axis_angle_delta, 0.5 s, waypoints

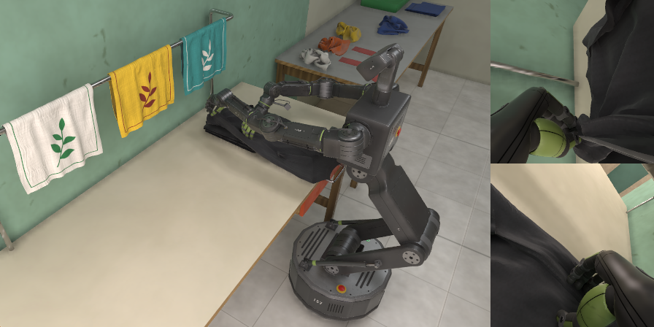R 532 74 858, 20 1 -98, -1 100 0, 40, tips 15 19 125, 21 74 126, 4 74 125, -13 75 121, -28 77 109. L 766 80 887, 47 12 -87, -43 90 -10, 0, tips 14 -41 124, 22 -54 127, 3 -50 124, -13 -47 121, -28 -49 109. Base. Camera -271 1438 1968, 41 -66 -63, -84 -55 3

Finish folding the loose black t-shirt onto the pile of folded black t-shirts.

right position: -0.8 -0.1 1.6; rotation: -0.14 0.95 0.28 1.7; gripper: 4.1; thumb: 0.0 0.0 0.0; index: 0.0 0.0 0.0; middle: 0.0 0.1 0.1; ring: 0.0 0.0 0.0; little: 0.0 0.0 0.0
left position: 0.1 -0.1 0.1; rotation: -0.21 -0.98 -0.02 0.4; thumb: 0.7 -3.7 -2.2; index: -0.3 2.6 -1.2; middle: 0.2 1.0 -0.5; ring: 0.0 0.0 0.0; little: 0.0 0.0 0.0
